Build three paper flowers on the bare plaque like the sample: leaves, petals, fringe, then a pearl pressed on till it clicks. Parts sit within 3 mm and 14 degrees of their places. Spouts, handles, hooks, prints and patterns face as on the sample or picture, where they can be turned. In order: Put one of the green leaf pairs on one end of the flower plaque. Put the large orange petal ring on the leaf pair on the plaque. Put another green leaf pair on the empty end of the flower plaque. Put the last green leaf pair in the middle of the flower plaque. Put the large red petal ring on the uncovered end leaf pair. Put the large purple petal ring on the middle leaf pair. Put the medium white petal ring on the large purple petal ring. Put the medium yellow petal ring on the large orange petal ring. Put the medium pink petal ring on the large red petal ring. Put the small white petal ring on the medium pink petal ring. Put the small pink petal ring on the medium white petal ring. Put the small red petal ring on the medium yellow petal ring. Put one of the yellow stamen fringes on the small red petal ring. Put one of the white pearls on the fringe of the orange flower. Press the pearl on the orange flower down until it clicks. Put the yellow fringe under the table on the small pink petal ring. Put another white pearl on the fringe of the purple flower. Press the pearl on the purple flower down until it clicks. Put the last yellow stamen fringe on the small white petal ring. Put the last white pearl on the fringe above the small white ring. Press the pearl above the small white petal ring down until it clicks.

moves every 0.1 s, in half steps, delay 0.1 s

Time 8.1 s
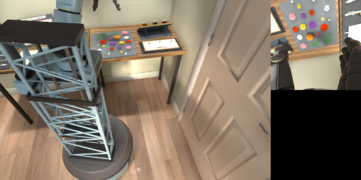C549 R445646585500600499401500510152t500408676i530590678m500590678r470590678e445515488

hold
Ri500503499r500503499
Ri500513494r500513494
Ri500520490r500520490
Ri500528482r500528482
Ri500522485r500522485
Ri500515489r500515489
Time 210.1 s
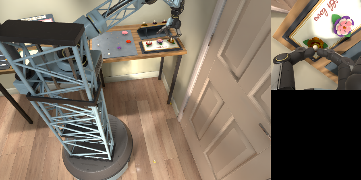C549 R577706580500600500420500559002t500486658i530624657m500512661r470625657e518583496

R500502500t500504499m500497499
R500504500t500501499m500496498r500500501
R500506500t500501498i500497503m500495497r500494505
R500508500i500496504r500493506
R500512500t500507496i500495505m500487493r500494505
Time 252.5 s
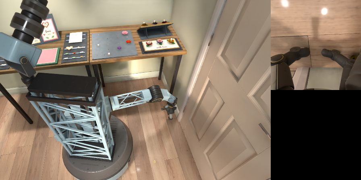C549 R594918517501600493494507600029t500472658i530625657m500525660r470625657e538763469

R500500500
hold
R500504500
R500506500
R500506500
R500504500
R500504500
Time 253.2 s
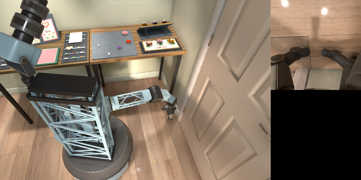C549 R594919518500600493494507600029t500472658i530625657m500525660r470625657e538764469

R500504500
R500504500
R500498500r500499501
hold
hold
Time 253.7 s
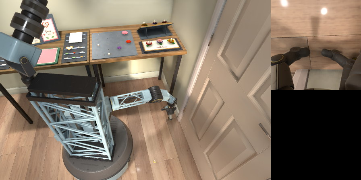C549 R594920518501600494494506600029t500472658i530625657m500525660r470626656e538764469

hold
hold
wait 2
R498502500
R496502498
R494502497r500499501
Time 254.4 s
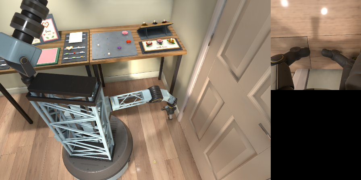C549 R594920518501600494494506600029t500472658i530625657m500525660r470625657e538764469

R492502497
R488502497
R486500496r500499501
R484500496
R483502494r500499500
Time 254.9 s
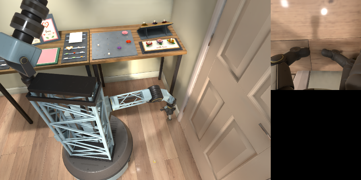C549 R592920517501600494494506600029t500472658i530625657m500525660r470626656e538762469

R483500494r500500499
R483500494r500498501
R483500494r500497502
R481502494r500500501
R481500494r500501500
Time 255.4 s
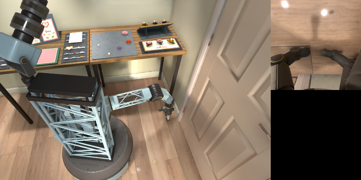C549 R587920515501600494494506600029t500472658i530625657m500525660r470625655e538759469

R481500494r500499501
R484500496r500496504
R484502496
R487502494r500496504
R487502494r500495504
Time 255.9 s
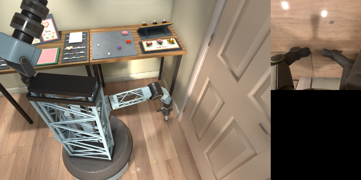C549 R582920514501600494494506600029t500472658i530625657m500525660r470627655e538755470

R489502495
R490502497
R492502497
R496500498
Rr500495504
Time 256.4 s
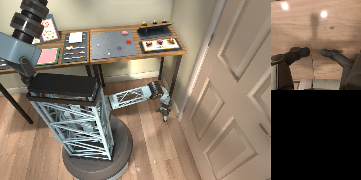C549 R579920513501600494494506600029t500472658i530625657m500525660r470625656e538754470

Rr500495504
Rr500494505
Rr500494505
R500500500500500500500
R502500500498500500500r500494505
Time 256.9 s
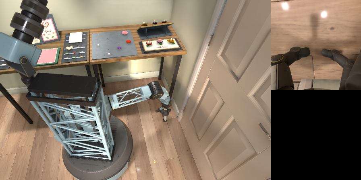C549 R579920513501600494493506600029t500472658i530625657m500525660r470624657e538753470

R502500500496500502500r500494505
R502498500
R504496498r500496504
R502492500
R502488500r500498502
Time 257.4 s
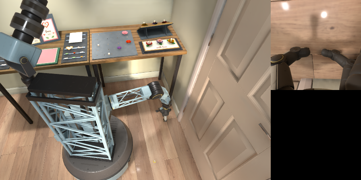C549 R580919513500600494493506600029t500472658i530625657m500525660r470621660e538753470

R502480500498502500500r500501499
R502478502498500500500r500505496
R503482512500492502500
R503490525500482502500r500503497
R508492537502470500500r500501499
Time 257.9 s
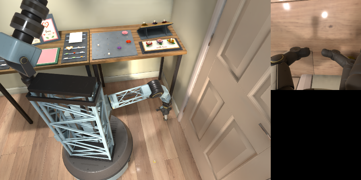C549 R580915513500600493492507599029t500472658i530625657m500525660r470623659e538750470

R510490551504458500500
R513490562506450503500
R514494568507444505500
R514500570507444505500
R514504568506450503500
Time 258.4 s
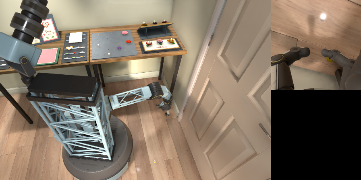C549 R583913526500600497457503590029t500472658i530625657m500525660r470625657e538756470

R513508562506468503500
R512510552506486503500
R508510537
R505504525502500500500
R503500510
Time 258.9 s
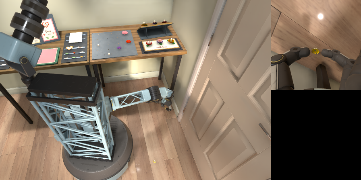C549 R586915544497600501431497572029t500472658i530625657m500525660r470625657e536769474

hold
hold
R500500500
hold
hold
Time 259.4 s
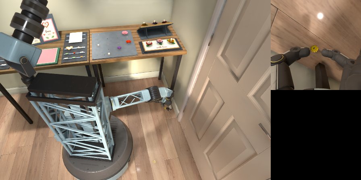C549 R587915545497600502431496572029t500472658i530625657m500525660r470625657e536769475

R508510503502510500500
R513520506502520500500
R512524503500524500500
R510520503500522498500
R506518501
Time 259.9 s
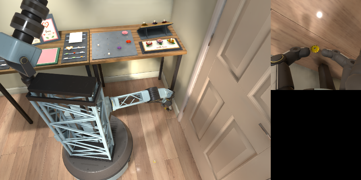C549 R589918546497600503440496580029t500472658i530625657m500525660r470625657e535774476

R502512500500504500500
hold
hold
hold
R498502500
R496502500
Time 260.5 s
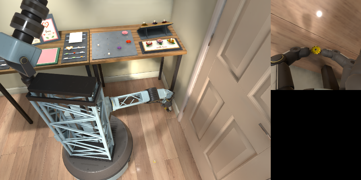C549 R589921546497600503445496583029t500472658i530625657m500525660r470625657e534777477

R496504500
R500500500
hold
hold
hold
hold
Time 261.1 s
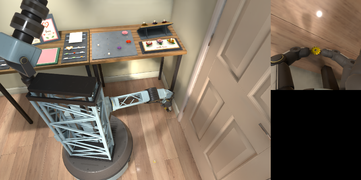C549 R589921546497600503445496583029t500473658i530625657m500525660r470625657e534777477

Rt500500499
R498500500500498500500
R496500500500488498500t500501499i500497503m500498499r500497502
R496498500498482498500i500494505r500495504
R498498500498488498500t500501500i500500499m500499500r500501499
Ri500500499m500499500r500501500
Ri500499501r500498502
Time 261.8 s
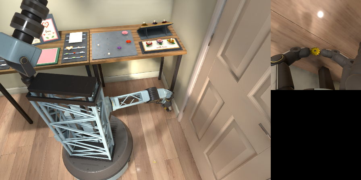C549 R588921546498600502437497578027t500473657i530621660m500524659r470622659e534776478

Rt500501500r500495505
Ri500502498m500500501r500502498
hold
Rt500502501i500504497m500499501
Rt500500501m500499500
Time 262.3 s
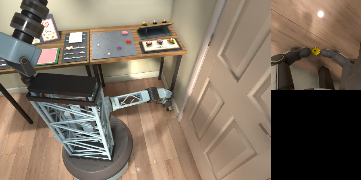C549 R588921546498600502437497578026t500474658i530622659m500523660r470621661e534776478

Rt500501500i500497503m500498499r500502498
Rt500501500i500499501m500498500r500504497
Rm500499500
Rt500501499i500501499m500498499r500502498
Rt500501499i500498501m500498499r500498502
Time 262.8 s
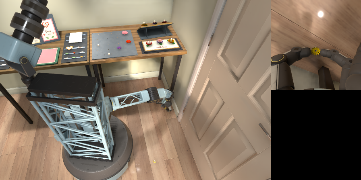C549 R588921546498600502437497578023t500475658i530623659m500521660r470623659e534776478

Ri500497502r500495504
Rt500501500i500496503
Ri500495504
Rr500497502
Rt500501500r500497502
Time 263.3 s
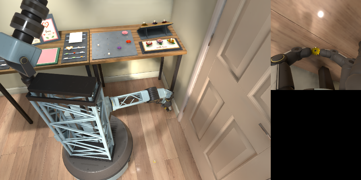C549 R588921546498600502437497578021t500476657i530620661m500520659r470619662e534776478

Rm500499500
hold
hold
Rm500499500
hold
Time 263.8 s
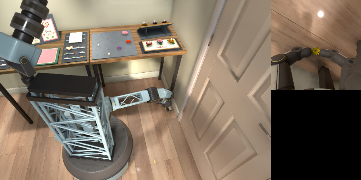C549 R588921546498600502437497578020t500476658i530616664m500520659r470616664e534776478

R500498498
hold
R500496500t500501500m500499500
hold
R502496500
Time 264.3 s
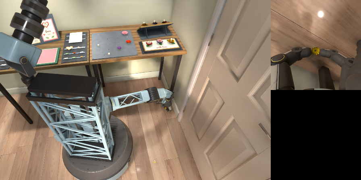C549 R588921545498600502437497578019t500477658i530616664m500519659r470616664e534775477

R500496500t500501500m500499500
R500494500
R500494500
R500496500t500501500
R500496500
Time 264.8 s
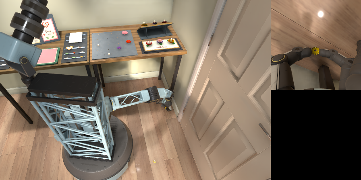C549 R589920546498600502437498578018t500477658i530616664m500519659r470616664e534774477

hold
R500496500i500501500r500501500
R498498500i500502499r500502499
Ri500502498r500502498
Ri500504497r500502498
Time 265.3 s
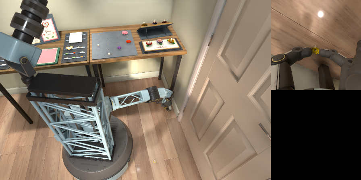C549 R588919546498600502437497578017t500478658i530618663m500519659r470617663e534773477

Rm500500501r500503498
Ri500506495r500503498
hold
Rr500502498
R498500496i500502498
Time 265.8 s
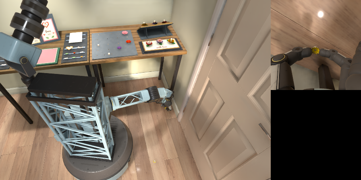C549 R588919546498600502437497578018t500478658i530620661m500519660r470621661e534773477

R497500492
R494498485
R490498479
R487498472
R484498468
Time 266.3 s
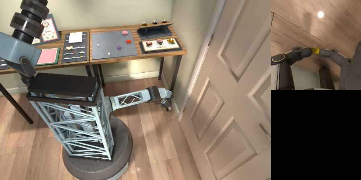C549 R587919543498600502437498578018t500478658i530620662m500519660r470619662e535770475

R480498462
R479496457
R475498453
R475496453
R474498449
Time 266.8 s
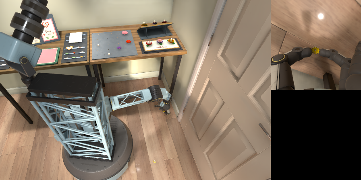C549 R581918532499600502437498578018t500478658i530619662m500519660r470619662e538761469

R476496449e509472471
R474498447e509476471
R474498447e507472471
R473496451
R473500453
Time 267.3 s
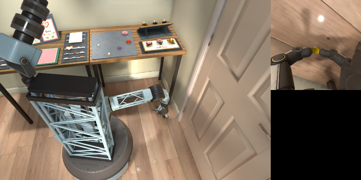C549 R574918518499600502437498578018t500478658i530619662m500519660r470619662e540752462

R475500453
R479496455
R480496460
R482498466
R485500470498500502500
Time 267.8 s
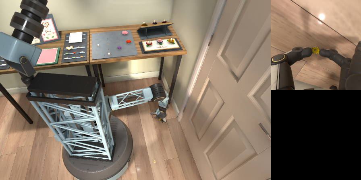C549 R569917506499600502437498578018t500478658i530619662m500519660r470619662e541746458

R489498475
R492498483
R495500489
R496500496
hold
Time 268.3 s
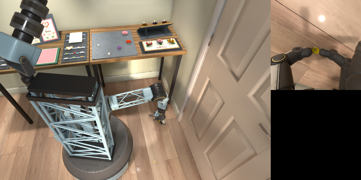C549 R565917500498600501437498578018t500478658i530619662m500519660r470619662e541743456

R500500500
hold
hold
R500492500
R500480500e500480496
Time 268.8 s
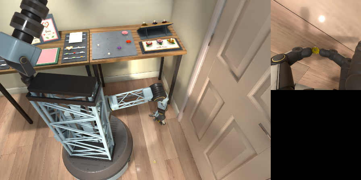C549 R565917499498600501437498578018t500478658i530619662m500519660r470619662e541743456

R500466500e500468498
R500456500e500456498
R500448500e500448496
R502446500e500448498
R500454500e500454500
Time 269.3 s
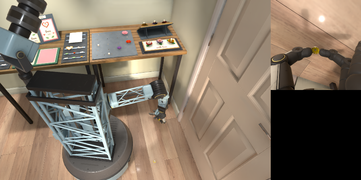C549 R565907499498600501437498578018t500478658i530619662m500519660r470619662e541734456

R498458500e500458500
R500458500e500458500
R500456500e500456500
R500456500e500456500
R500458500e500458500
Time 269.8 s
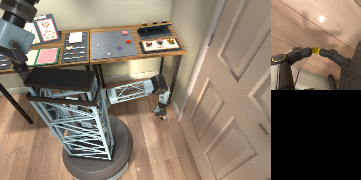C549 R565896499498600501437498578018t500478658i530619662m500519660r470619662e541721456

R500458500e500460500
R500462500e500462500
R500466500e500466500
R500472500e502472500
R500484500e502484500
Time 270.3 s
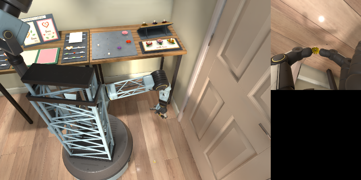C549 R565884499498600501437498578018t500478658i530619662m500519660r470619662e541711456

hold
hold
hold
hold
hold
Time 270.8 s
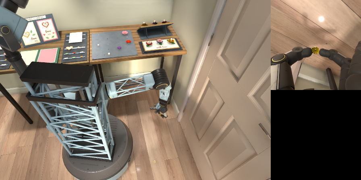C549 R565882499498600501437498578018t500478658i530619662m500519660r470619662e541709456

R500496500
R500492500
R500486500e500486500
R500480500e500480502
R500474500e500474502
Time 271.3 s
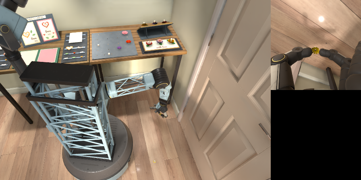C549 R565881499498600501437498578018t500478658i530619662m500519660r470619662e541707456

R498470500e500470500
R500462500e500462498
R500456500e500456498
R500450500e500450500
R500446500e498446498
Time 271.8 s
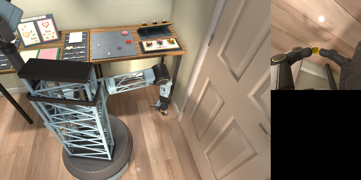C549 R565870499498600501437498578018t500478658i530619662m500519660r470619662e541698456

R500456500e500456498
R500460500e500460498
R500460500e500460500
R500458500e500458500
R500458500e500458500
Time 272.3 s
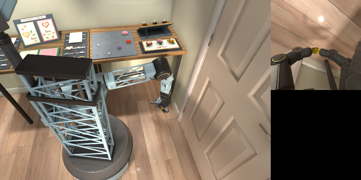C549 R565859499498600501437498578018t500478658i530619662m500519660r470619662e541685456

R500456500e500458500
R500460500e500460500
R500460500e500460500
R500460500e500460500
R500456500e500456498
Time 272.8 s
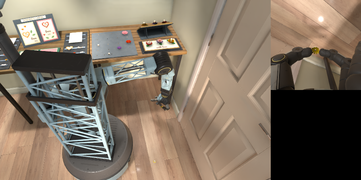C549 R565847499498600501437498578018t500478658i530619662m500519660r470619662e541674456

R500458500e500458500
R500456500e500456500
R498458500e500458500
R500458500e500458500
R500458500e500458498
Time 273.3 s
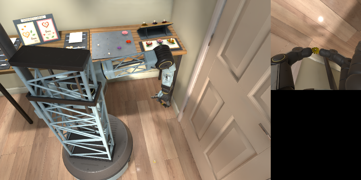C549 R565835499498600501437498578018t500478658i530619662m500519660r470619662e541662456

R500458500e500458498
R500458500e500460500
R500460502e500460500
R500458500e500458500
R500458500e500458500
